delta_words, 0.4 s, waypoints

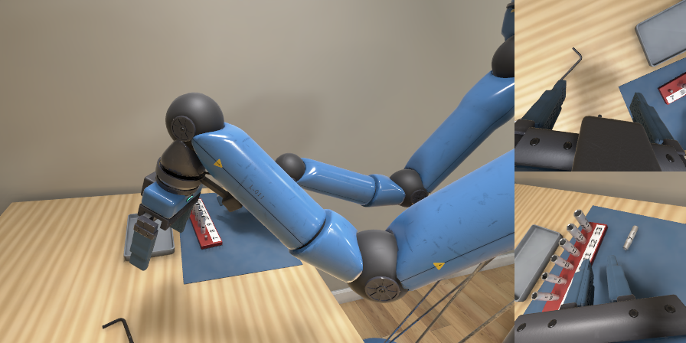R -55 407 678, -68 64 37, 58 16 80, 22. L -138 316 377, -29 96 7, 30 3 95, 94. Camera 470, 3 42 91, 100 -8 0

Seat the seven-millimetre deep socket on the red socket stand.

R left 15 down 10 away 59 tipnear 9 cw 22 tipright 11 L right 0
